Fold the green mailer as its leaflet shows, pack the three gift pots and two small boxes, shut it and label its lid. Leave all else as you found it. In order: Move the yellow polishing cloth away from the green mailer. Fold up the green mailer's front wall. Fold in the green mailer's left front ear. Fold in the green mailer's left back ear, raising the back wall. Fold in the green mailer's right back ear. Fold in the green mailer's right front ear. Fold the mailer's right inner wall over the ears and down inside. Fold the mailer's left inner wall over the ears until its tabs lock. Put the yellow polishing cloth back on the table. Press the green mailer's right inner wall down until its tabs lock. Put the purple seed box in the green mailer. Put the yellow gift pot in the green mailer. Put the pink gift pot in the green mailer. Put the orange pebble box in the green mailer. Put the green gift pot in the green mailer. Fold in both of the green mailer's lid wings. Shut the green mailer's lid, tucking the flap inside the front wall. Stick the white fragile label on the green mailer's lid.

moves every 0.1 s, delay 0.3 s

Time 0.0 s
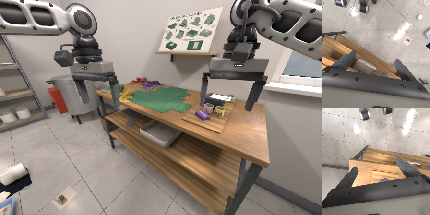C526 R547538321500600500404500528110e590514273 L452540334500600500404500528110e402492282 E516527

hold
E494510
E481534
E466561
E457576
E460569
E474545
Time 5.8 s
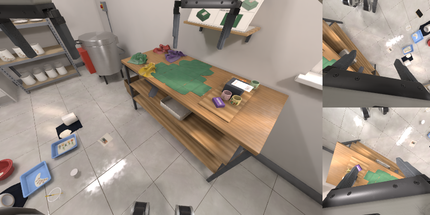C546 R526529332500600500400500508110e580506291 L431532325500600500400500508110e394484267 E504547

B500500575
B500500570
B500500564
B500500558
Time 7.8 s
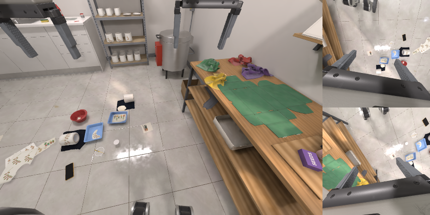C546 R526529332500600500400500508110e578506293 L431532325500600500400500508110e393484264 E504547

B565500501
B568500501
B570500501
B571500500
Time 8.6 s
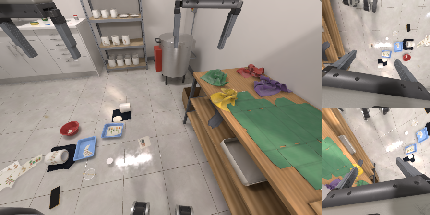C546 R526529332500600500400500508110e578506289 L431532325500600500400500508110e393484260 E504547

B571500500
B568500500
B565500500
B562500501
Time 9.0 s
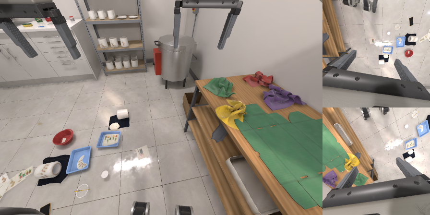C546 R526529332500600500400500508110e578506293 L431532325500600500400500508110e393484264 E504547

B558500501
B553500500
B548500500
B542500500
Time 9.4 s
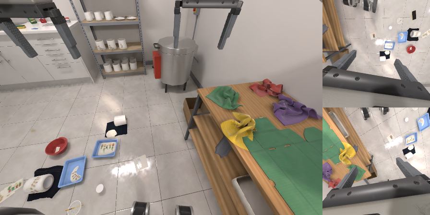C546 R526529332500600500400500508110e578506293 L431532325500600500400500508110e393484263 E504547

B536500500
B530500500
B523500500
B516500500
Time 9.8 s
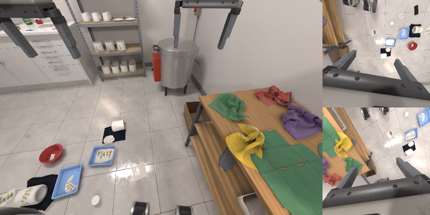C547 R526529332500600500400500508110e578506293 L431532325500600500400500508110e393484263 E504547

B509500500
hold
B500500495
B500500487
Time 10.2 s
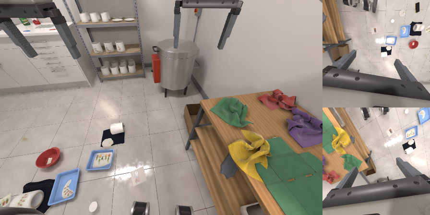C547 R526529332500600500400500508110e578506293 L431532325500600500400500508110e393484263 E504547

R500500500 B500500479
L501500501 B500500472
R501500500 L501500500 B500500465
L501500500 B501500458
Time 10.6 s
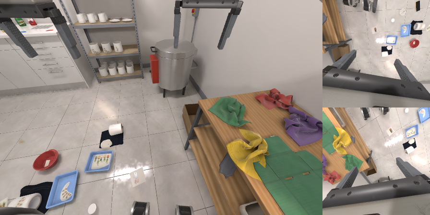C546 R526529332500600500400500508110e578506293 L431532325500600500400500508110e393484264 E504547

B501500451
B500500445
B500500439
B500500434
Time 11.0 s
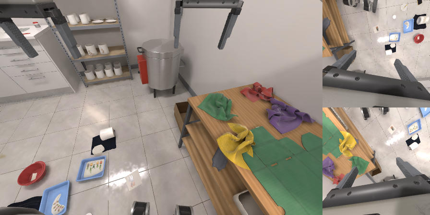C546 R527529332500600500400500508110e579506293 L432532325500600500400500508110e393484264 E504547

R501500500 L501500501 B500500430
B500500426
B500500422
R500500499 B500500419
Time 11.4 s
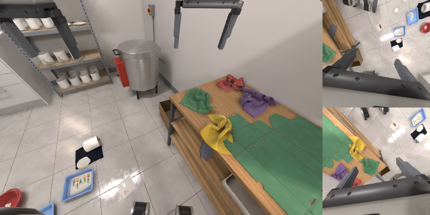C546 R527529332500600500400500508110e577506295 L432532325500600500400500508110e392483261 E504547

B500500417
B500500416
B500500416
B500500416
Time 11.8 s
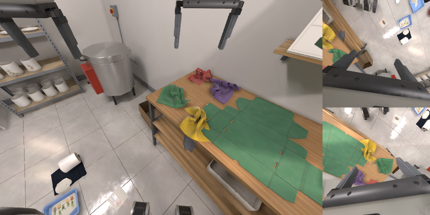C546 R527529332500600500400500508110e579506293 L432532325500600500400500508110e394483264 E504547

B500500416
B500500417
B500500419
B500500422
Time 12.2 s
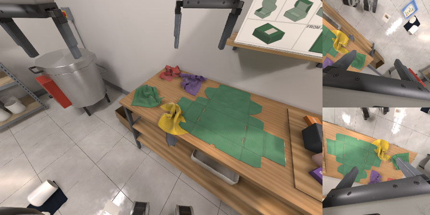C546 R527529332500600500400500508110e579506293 L432532325500600500400500508110e394483264 E504547

B500500426
B500500430
B500500435
B500500440
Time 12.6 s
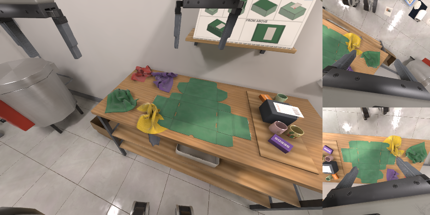C546 R527529332500600500400500508110e579506293 L432532325500600500400500508110e394483264 E504547

B500500445
R499500500 L499500499 B500500451
B500500458
B500500466
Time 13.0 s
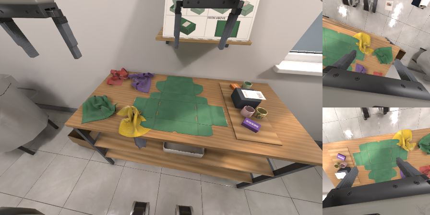C546 R527529332500600500400500508110e579506293 L432532325500600500400500508110e394483264 E504547

B500500473
B500500480
B500500487
R499500500 L499500499
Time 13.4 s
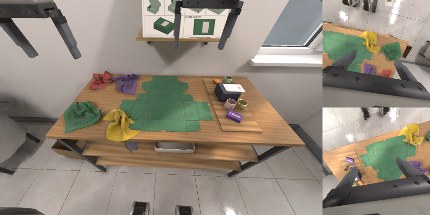C546 R527529332500600500400500508110e579506293 L432532325500600500400500508110e393484264 E504547

hold
hold
hold
hold
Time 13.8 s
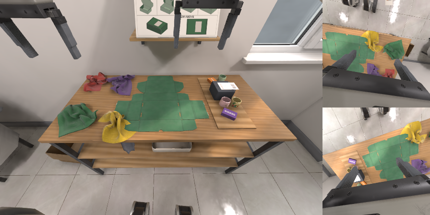C546 R526529332500600500400500508110e578506293 L431532325500600500400500508110e393484264 E504547

hold
L497501500500499500500
L492502499500498501500
L484504498501495501500
L475508497502493501500
L467512496502491502500
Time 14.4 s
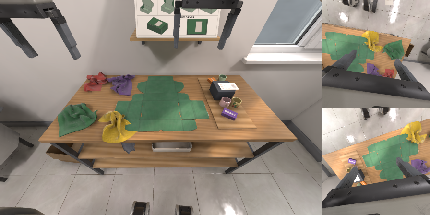C546 R526529332500600500400500508110e578506293 L431532325500600500400500507110e392484263 E504547

L462515494501488502500
L459520492501487502500
L458526490501487502500
L459532487500486502500
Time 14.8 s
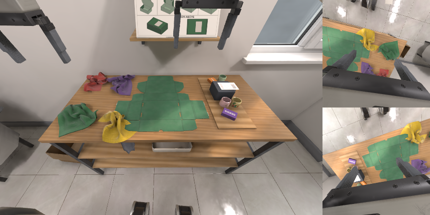C546 R526529332500600500400500508110e578506293 L419536323498600503400498496110e386490258 E504547

L463538486500486502500
L470543487500488502500
L479548488499489501500
L489551491499491500500
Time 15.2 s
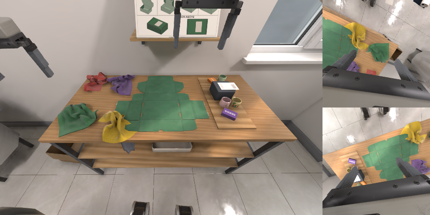C546 R526529332500600500400500508110e578506293 L399551318495600503404496473110e376504250 E504547

L500552495500493500500
Re500500500 L510551499502496500500e498554502
L519548505503500500500e502556506
L528544511504504499500e508554513
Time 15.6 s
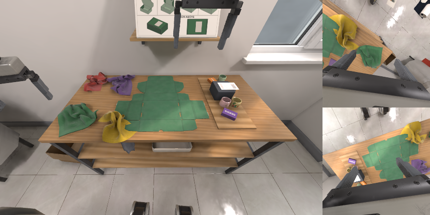C546 R526529332500600500400500508110e578506293 L394569315494600501408495461110e371525247 E504547

L534539517505507499500
L538534520506510499500
L540528523508512500500
L541523523509513501500
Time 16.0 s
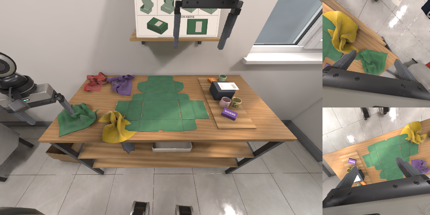C546 R526529332500600500400500508110e578506293 L403589317495600506407498462110e374548252 E504547

L541517522509514501500
L539512521508514501500
L535508519508513501500
L530505515507510501500
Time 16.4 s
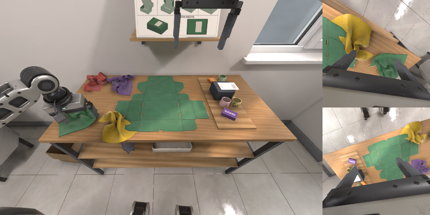C546 R526529332500600500400500508110e578506293 L421601327497598518402501480110e382563261 E504547

L524502511505508501500
L516501508504506500500
L508501504502503500500
hold
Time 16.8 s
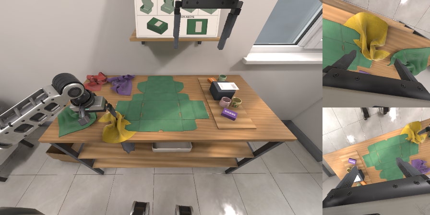C546 R526529332500600500400500508110e578506293 L436604334500596529400500498110e389570267 E504547

hold
hold
L500500500
hold
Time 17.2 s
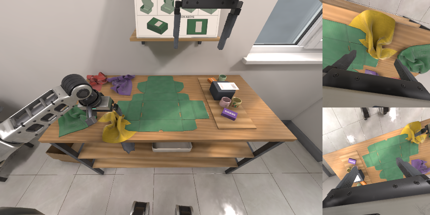C546 R526529332500600500400500508110e578506293 L438604335500595531400500501110e390570268 E504547

R498501500499501501500
R494504499498502503500
R488508497497503505500e500503501
R482511496495504508500e500503501
R477513494493507511500e500505502
R472515492490509513500e499507503
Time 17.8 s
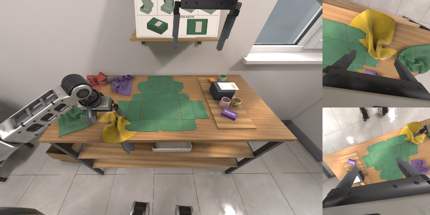C546 R524531331496600497401496511110e578507293 L438604335500595531400500501110e390570268 E504547

R467516490487512514500e499509503
R462515488484515516500e499510503
R458513486481518518500e501512503
R456509486477521518500e499513504
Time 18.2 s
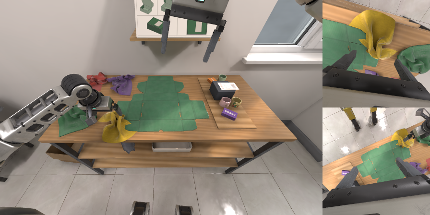C546 R512537328477596485405481526110e578509294 L438604335500595531400500501110e390570268 E504547

R454505488472524518500e498513504
R453502491467527518500e500516503
R454499496462531517500e501518503
R457496504457533515500e500519503
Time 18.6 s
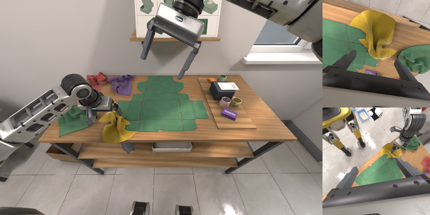C546 R496541323451582470421473555110e577515296 L438604335500595531400500501110e390570268 E504547

R461496514453535513500e499518503
R466499525449536511500e498519503
R472506535445537509500e500520501
R480515544442538508500e499521501 Le500500500
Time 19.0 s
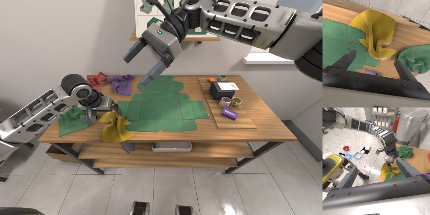C546 R477541323419545464460502592110e577522297 L438604335500595531400500501110e390570268 E504547

R490529550439538506500e500520501 L500500500
R499544553437539505500e500522500
R508555553438539504500e500519499
R518555552444539505500e500517499
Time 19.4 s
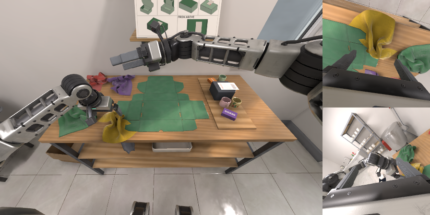C546 R466545339401513492504572569110e576530298 L438604335500595531400500501110e390570268 E504547

R526552549451539505500
R532555541454537503500
R536559530455535502500
R537562517457534502500e501513498
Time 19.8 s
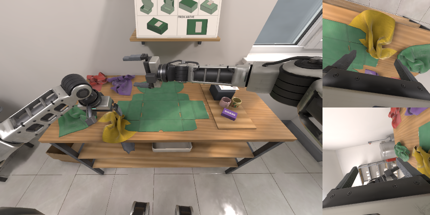C546 R471567361409517537511598483110e576538298 L438604335500595531400500501110e390570268 E504547

R539560506459532501500e505514496
R540555497462529499500e505510497
R538549490465527499500e504506498
R533544482467525498500
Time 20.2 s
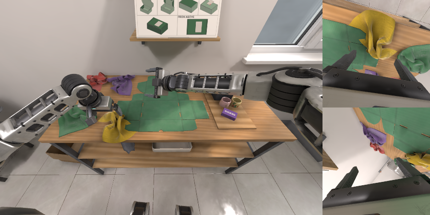C546 R486592372433546558483567428110e576543297 L438604335500595531400500501110e390570268 E504547

R529538478470522498500
R525530477474519498500
R522520481480516497500
R519511486485513497500
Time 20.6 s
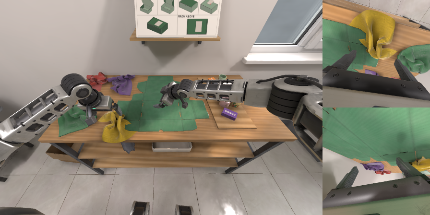C546 R502612366455575549451525416110e578545296 L438604335500595531400500501110e390570268 E504547

R515507489488510497500
R511504492491507498500
R507502495495505499500
hold
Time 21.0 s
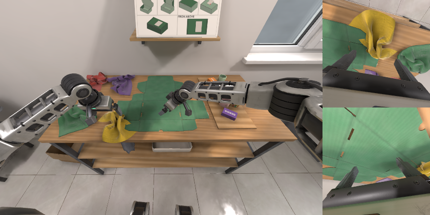C546 R511620358467588535433504426110e580546295 L438604335500595531400500501110e390570268 E504547

R501501499499500500500
hold
hold
hold
